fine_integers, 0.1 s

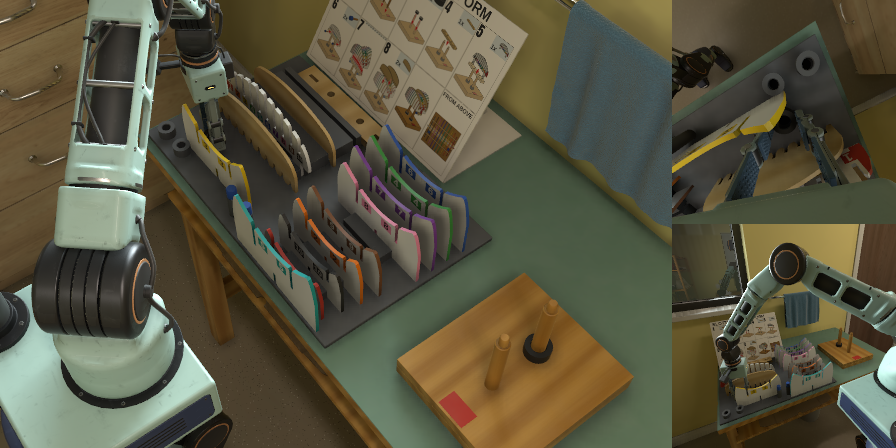R 402 434 37, 0 0 -100, 27 96 0, 40. Base. Camera -65 -584 1195, 36 49 -80, 80 -60 -1
40194,43405,3712,-4231,-31110,4,3969,0,0,0

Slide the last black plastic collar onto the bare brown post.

40160,43370,3962,-4228,-31117,-13,3066,-1,-1,0
